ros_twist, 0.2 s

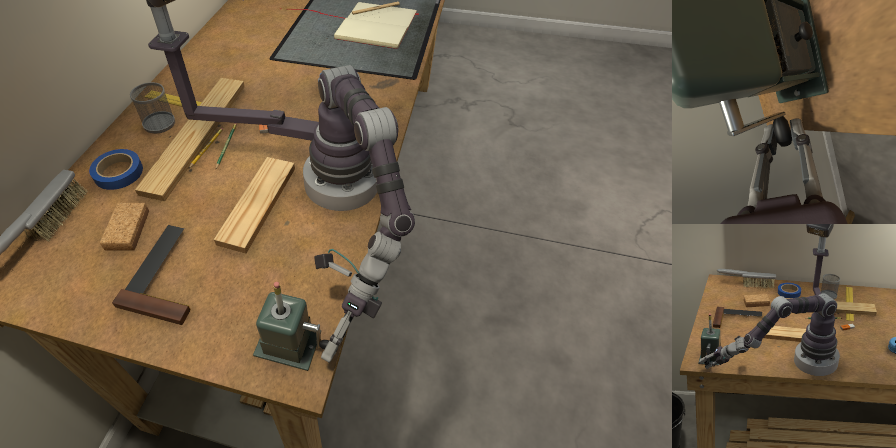R 405 97 936, 68 -28 -68, -71 0 -71, 17. Camera 714 209 1646, -61 -19 -77, -28 96 -2

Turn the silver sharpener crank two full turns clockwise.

twist: {linear: {x: 0.100, y: 0.000, z: 0.084}, angular: {x: 0.00, y: 0.00, z: 0.00}}
gripper: {position: 0.015}
